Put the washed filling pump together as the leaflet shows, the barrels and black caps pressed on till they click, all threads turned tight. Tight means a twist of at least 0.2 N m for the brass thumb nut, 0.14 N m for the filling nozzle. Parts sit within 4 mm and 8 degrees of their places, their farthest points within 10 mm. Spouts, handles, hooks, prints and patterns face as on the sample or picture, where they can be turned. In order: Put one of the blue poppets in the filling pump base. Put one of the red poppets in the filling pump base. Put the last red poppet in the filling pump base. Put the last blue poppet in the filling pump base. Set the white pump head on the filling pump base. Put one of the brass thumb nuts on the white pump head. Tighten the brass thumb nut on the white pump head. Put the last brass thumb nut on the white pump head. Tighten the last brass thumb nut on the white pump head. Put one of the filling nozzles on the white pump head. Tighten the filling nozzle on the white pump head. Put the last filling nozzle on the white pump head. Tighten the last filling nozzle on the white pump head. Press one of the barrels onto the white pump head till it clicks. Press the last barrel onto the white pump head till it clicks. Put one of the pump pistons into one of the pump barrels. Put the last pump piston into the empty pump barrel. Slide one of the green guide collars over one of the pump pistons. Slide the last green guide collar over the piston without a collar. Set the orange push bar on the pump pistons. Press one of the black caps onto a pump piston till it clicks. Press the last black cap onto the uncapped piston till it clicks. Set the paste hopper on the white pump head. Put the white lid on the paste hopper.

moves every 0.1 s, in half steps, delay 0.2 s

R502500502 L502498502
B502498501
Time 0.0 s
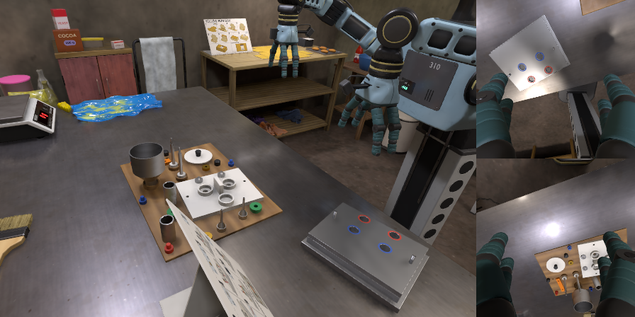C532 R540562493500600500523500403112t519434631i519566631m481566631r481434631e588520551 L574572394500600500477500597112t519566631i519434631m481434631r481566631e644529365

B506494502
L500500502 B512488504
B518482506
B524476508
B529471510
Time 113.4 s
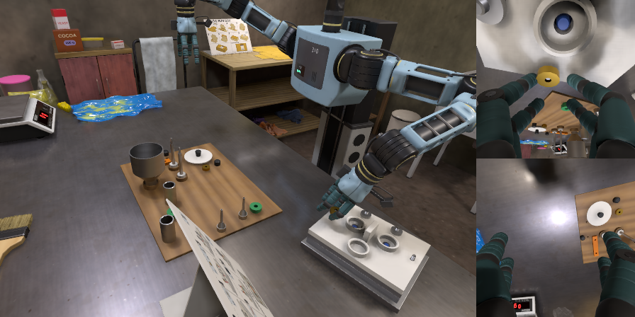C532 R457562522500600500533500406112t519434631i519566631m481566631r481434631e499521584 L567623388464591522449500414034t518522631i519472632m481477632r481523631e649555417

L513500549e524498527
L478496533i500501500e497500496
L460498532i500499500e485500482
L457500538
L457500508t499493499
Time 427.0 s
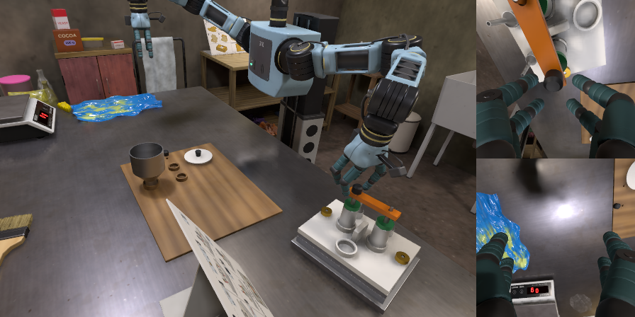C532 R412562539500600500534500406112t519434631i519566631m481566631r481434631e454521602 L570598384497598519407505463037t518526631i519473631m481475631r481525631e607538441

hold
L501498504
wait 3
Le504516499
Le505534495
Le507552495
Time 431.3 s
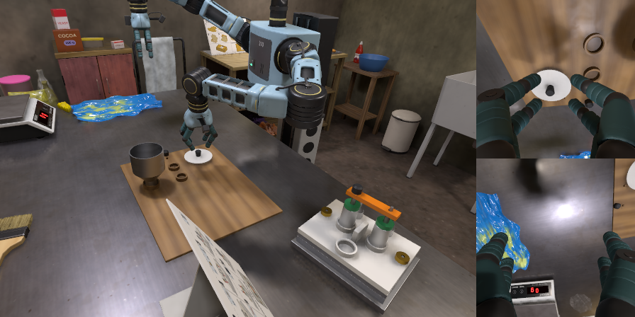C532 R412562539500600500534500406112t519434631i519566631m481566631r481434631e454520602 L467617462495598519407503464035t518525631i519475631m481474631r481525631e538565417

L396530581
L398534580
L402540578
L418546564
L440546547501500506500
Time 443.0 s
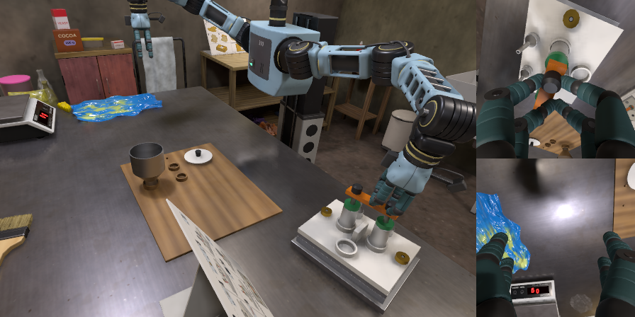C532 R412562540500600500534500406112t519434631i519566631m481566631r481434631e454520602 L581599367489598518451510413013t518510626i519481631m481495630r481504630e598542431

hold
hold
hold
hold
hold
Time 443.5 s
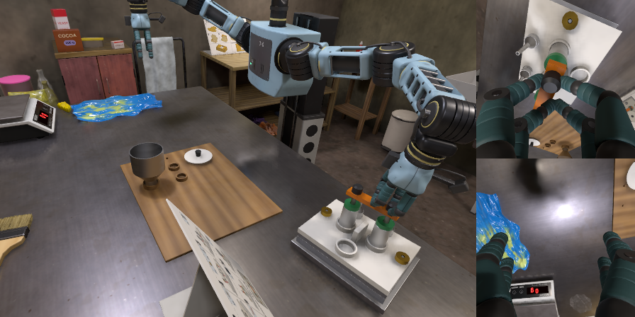C532 R412562539500600500534500406112t519434631i519566631m481566631r481434631e454520602 L581599366489598519451511413013t518510627i519481631m481495630r481504630e598541431

L502506502t501477487i500545470m500538467r500462466
L501502504t500488495i500525490m500521488r500479487
L500496502500500500500t500501500i500499500m500499500r500501500
L502496502t500502500i500498500m500498500r500502500
L502496502t500504501i500496500m500496500r500504500
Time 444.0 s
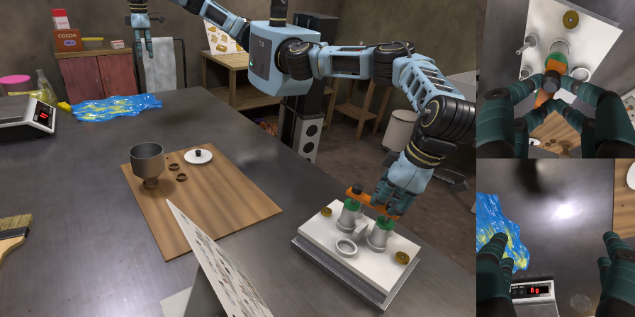C532 R412562539500600500534500406112t519434631i519566631m481566631r481434631e454520602 L581599366489598519451511414016t518511627i519479631m481494630r481505630e598541432

Lt500512502i500491499m500484500r500516500
Lt500517503i500490499m500484500r500518500
Lt500511502i500496499m500486500
Lt500503501i500503500m500493500r500508500
Lt500499501r500504500
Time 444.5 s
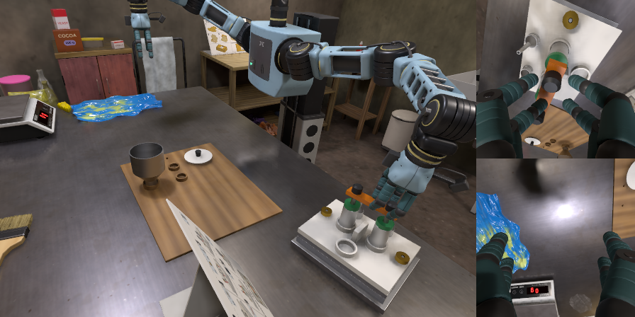C532 R412562539500600500534500406112t519434631i519566631m481566631r481434631e454520602 L581598366489598519451511414041t518527630i519470630m481477631r481523631e598541432

Le504518501
Lm500499500e506532499
Le506542497
Le501544496
Le499544494
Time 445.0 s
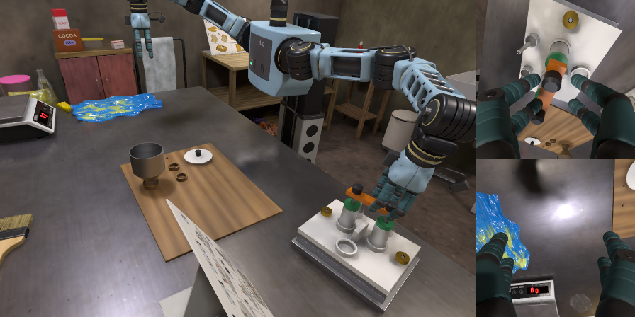C532 R412562539500600500534500406112t519434631i519566631m481566631r481434631e454520602 L581598366489598519451511413036t518526631i519474631m481475631r481525631e599545432

Le500540498
hold
hold
hold
hold
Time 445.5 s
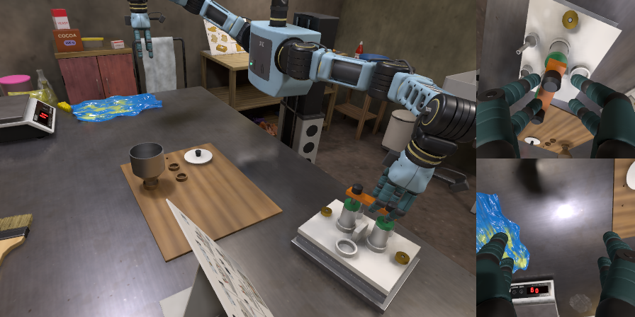C532 R412562539500600500534500406112t519434631i519566631m481566631r481434631e454520602 L581598366489598519451511414036t518526631i519474631m481474631r481526631e600552431

L499476504500498500500t501505500i500495500m500495500r500505500
L491454507498494500500t501517500i500483500m500483500r500517500e503474504
L461442522498488498500t500528500i500472500m500472500r500528500e510458515
L426448538495482497500t500527500i500472500m500472500r500528500e517448524
L398466552495478497500e517462524
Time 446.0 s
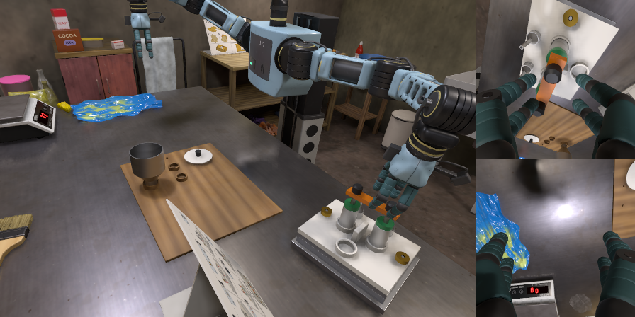C532 R412562539500600500534500406112t519434631i519566631m481566631r481434631e454520602 L579592367489598517454510412065t519542632i519460631m481461631r481539631e601548432

L385484558498478498500
L379498561498478498500
L379506559498480498500r500502500
L377510561498480498500
L377510561498480500500
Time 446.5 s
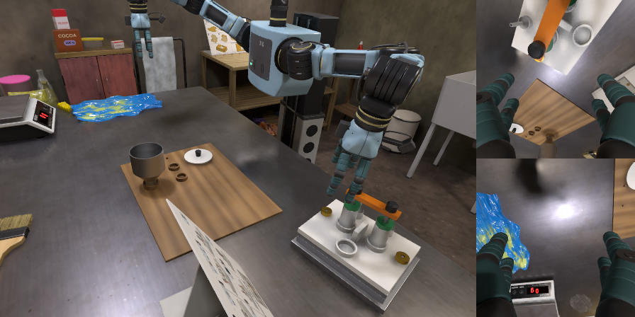C532 R412562539500600500534500406112t519434631i519566631m481566631r481434631e454520602 L554589379490599512469508405101t519559631i519442631m481442631r481558631e603543435

L377510561498480500500e472508472
L379510561498480498500e463512465
L379510559498482498500e452512458
L377510559498482498500e441514453
L377510559498480498500e435520452
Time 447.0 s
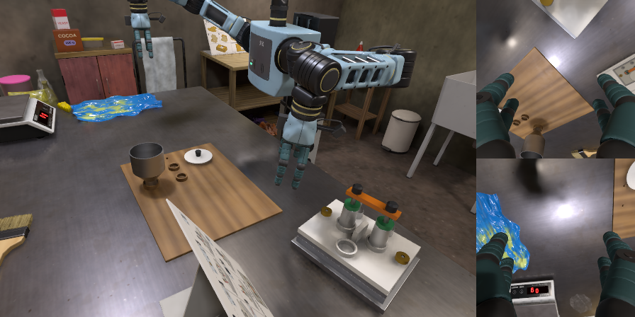C532 R412562539500600500534500406112t519434631i519566631m481566631r481434631e454520602 L527591391491599508484507401101t519559631i519442631m481442631r481559631e596544429

L377510561498480498500
L379510561498480498500
L379510561498482498500
L379510559498482498500
L381510559498480498500
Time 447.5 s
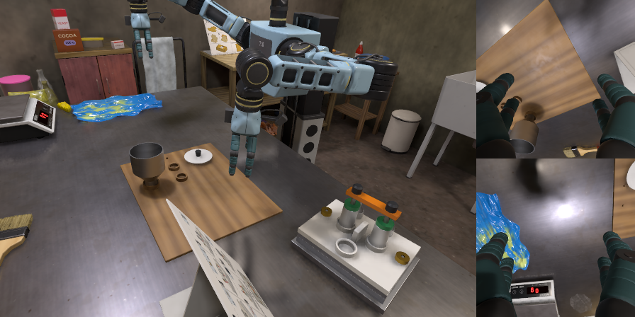C532 R412562539500600500534500406112t519434631i519566631m481566631r481434631e454520602 L500594404493600505499505400101t519559631i519442631m481442631r481559631e578549418

L381510559498480498500
L381510559498480498500e373532489
L379510561497482496500e369524500
L379510561497482496500
L379508559495482497500
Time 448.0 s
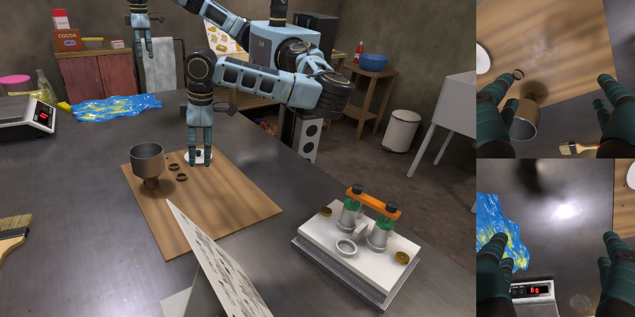C532 R412562539500600500534500406112t519434631i519566631m481566631r481434631e454520602 L470597418496600503516503401101t519559631i519442631m481442631r481559631e551557414

L381510559495480497500
L381514557498480498500
L386520556498480498500
L405530545498482498500
L430536536498484498500
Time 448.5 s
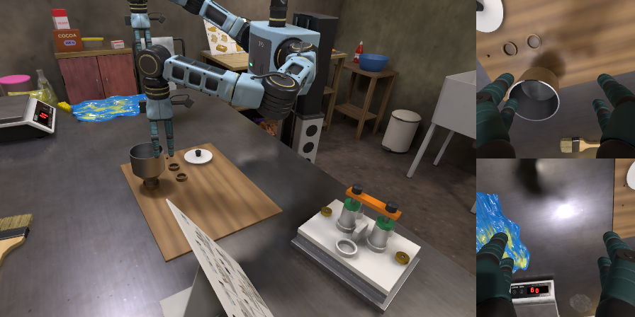C532 R412562539500600500534500406112t519434631i519566631m481566631r481434631e454520602 L443600431499600501531501405101t519559631i519442631m481442631r481559631e521560422

L462528519
hold
L500502500
hold
hold
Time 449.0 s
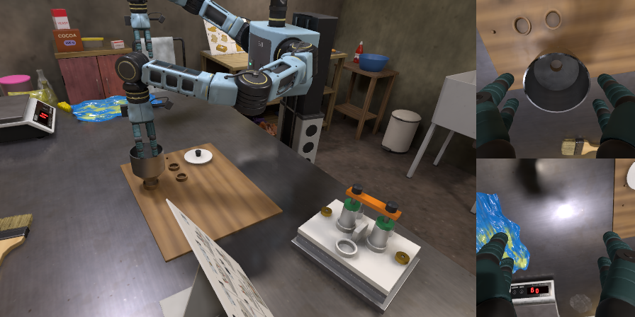C532 R412562539500600500534500406112t519434631i519566631m481566631r481434631e454520602 L436605434500600500536500407101t519559631i519442631m481442631r481559631e512561428

L500516498
L500532498500498500500
L502544498
L504544499
L502530500
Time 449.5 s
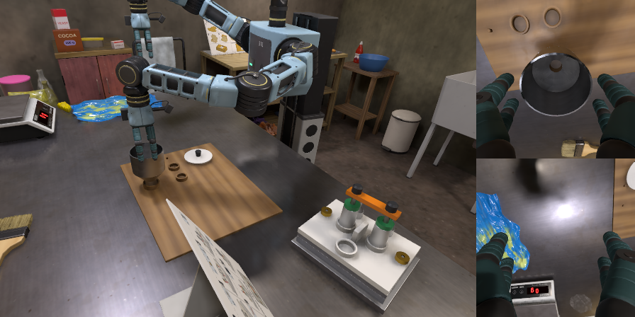C532 R412562539500600500534500406112t519434631i519566631m481566631r481434631e454520602 L436610433500600500537500407101t519559631i519442631m481442631r481559631e512563428

hold
hold
L502498502t500495500i500505500m500505500r500495500
hold
Lt500496500i500505500m500505500r500495500
